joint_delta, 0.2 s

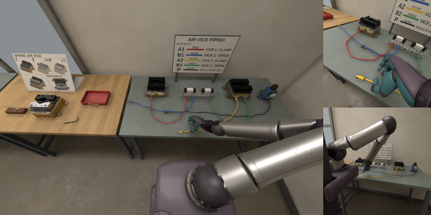R joints 71 64 47 130 -8 -11 -40, 412 -12 67, -5 39 -92, 99 13 0, 12, tips 17 28 106, 17 66 107, 6 44 74, -10 40 66, -22 39 59. Torso joints 806. Base. Head 2 54. Camera 14 155 822, 59 2 -81, 3 -100 0

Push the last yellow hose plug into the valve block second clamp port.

R488515491504490492491500i499499500m500500500r500500500l501500500 B500500500
